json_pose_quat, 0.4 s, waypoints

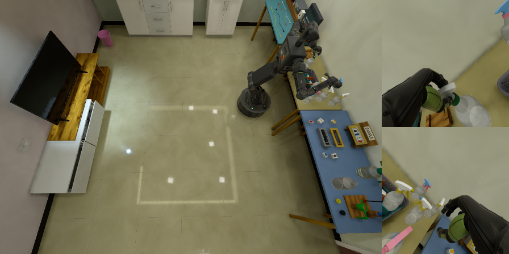R 444 -365 1112, 29 1 -96, 90 34 28, 36, tips 15 21 124, 24 73 126, 6 73 125, -10 40 66, -21 39 60. L 531 274 956, 34 4 -94, -94 5 -34, 17, tips 15 -31 124, 24 -63 126, 6 -63 125, -10 -40 64, -21 -39 58. Base. Camera -1014 -1508 2482, -1 38 -93, 100 7 2
{"right": {"position": [0.444, -0.365, 1.112], "rotation": [0.119, 0.568, 0.810, 0.088], "gripper": 0.036, "thumb": [0.015, 0.021, 0.124], "index": [0.024, 0.073, 0.126], "middle": [0.006, 0.073, 0.125], "ring": [-0.010, 0.040, 0.066], "little": [-0.021, 0.039, 0.060]}, "left": {"position": [0.531, 0.274, 0.956], "rotation": [0.142, -0.680, 0.712, -0.104], "gripper": 0.017, "thumb": [0.015, -0.031, 0.124], "index": [0.024, -0.063, 0.126], "middle": [0.006, -0.063, 0.125], "ring": [-0.010, -0.040, 0.064], "little": [-0.021, -0.039, 0.058]}, "base": [0.000, 0.000, 0.000]}

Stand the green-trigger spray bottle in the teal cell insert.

{"right": {"position": [0.443, -0.365, 1.112], "rotation": [0.119, 0.568, 0.810, 0.089]}, "left": {"position": [0.529, 0.265, 1.004], "rotation": [0.140, -0.670, 0.721, -0.105], "gripper": 0.001, "thumb": [0.016, -0.046, 0.120], "index": [0.023, -0.055, 0.124], "middle": [0.006, -0.056, 0.123], "ring": [-0.010, -0.040, 0.061], "little": [-0.020, -0.039, 0.055]}}
